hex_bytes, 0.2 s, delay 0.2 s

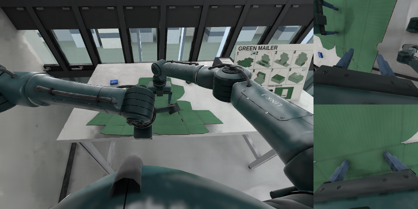R 14 499 503, 0 100 0, 100 0 2, 100. L -36 375 257, 0 92 40, 0 40 -92, 67. Base. Head -10 46. Camera 514, 0 72 69, 100 0 0

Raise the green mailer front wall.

7D081074480080080017474B8807EF7DA8007FF5E0800800800800800
